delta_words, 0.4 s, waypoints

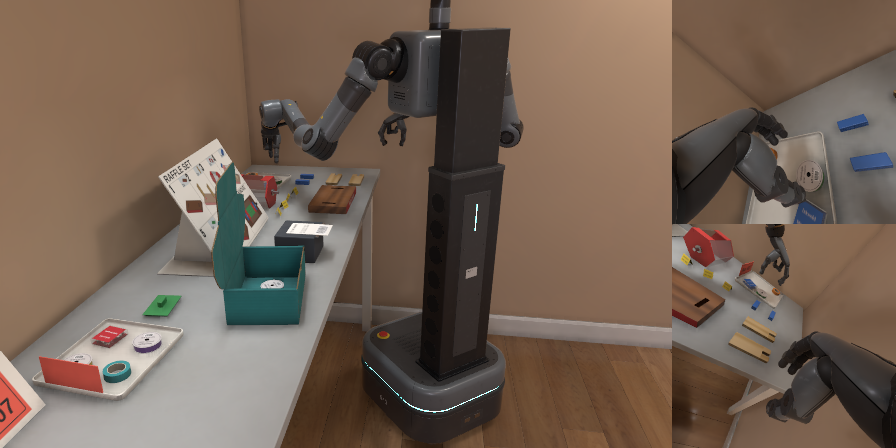R 215 470 2073, 0 100 0, -94 0 35, 50, tips 17 14 124, 27 80 125, 6 80 124, -13 40 67. L -245 512 2039, 0 100 0, 21 0 -98, 74, tips 17 -1 124, 28 -92 124, 6 -92 125, -13 -40 66. Base. Camera 622, -1 36 93, 100 2 0

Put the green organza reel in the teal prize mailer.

R right 0 open 1t500500500i500500500m500500500r500499500 L left 1 down 21 near 1 tipaway 0 close 5t500496500i500503500m500502500r500500500 B500500500
